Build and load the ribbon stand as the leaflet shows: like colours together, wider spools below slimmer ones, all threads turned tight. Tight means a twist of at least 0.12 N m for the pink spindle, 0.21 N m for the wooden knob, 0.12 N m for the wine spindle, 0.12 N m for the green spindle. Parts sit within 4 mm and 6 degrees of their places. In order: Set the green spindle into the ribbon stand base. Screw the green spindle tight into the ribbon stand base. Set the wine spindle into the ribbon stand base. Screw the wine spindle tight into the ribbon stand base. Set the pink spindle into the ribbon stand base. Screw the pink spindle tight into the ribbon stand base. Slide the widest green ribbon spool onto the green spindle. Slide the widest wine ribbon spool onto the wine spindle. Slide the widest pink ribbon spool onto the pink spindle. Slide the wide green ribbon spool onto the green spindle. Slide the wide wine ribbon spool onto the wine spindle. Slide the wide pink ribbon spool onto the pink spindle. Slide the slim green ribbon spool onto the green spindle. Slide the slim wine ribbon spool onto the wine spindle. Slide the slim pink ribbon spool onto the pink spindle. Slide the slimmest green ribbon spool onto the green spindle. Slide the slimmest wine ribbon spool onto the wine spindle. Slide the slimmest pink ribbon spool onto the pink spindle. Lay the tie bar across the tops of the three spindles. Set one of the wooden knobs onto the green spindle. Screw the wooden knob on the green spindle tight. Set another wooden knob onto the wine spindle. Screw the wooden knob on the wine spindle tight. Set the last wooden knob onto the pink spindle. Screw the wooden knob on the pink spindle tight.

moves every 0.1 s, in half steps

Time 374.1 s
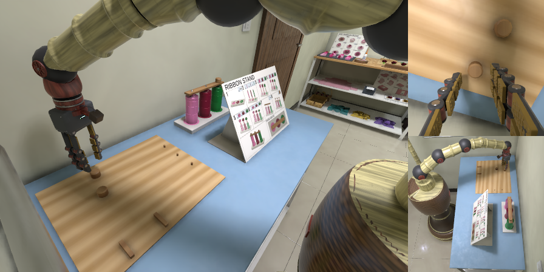C534 R418601366500600500468500405045e511492336

R504496503
R504496507
hold
hold
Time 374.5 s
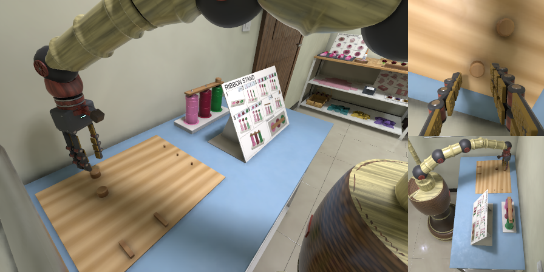C534 R418601367500600500468500405045e511492336

hold
R504508498
R504522498
R504540498
R502546499
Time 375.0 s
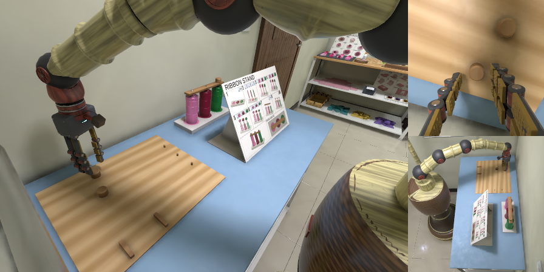C534 R418606367500600500468500405045e511496336

R502540499
R504526498500498500475
R503512501
R504506500501500502500
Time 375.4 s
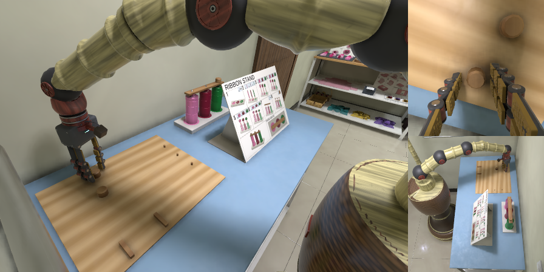C534 R417613367501600500469500405045e509501337

hold
Re496532500
hold
hold
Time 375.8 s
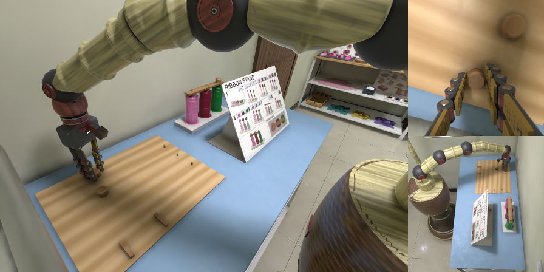C534 R417613367500600500468500405028e510501337

hold
hold
R504476500
R505452502
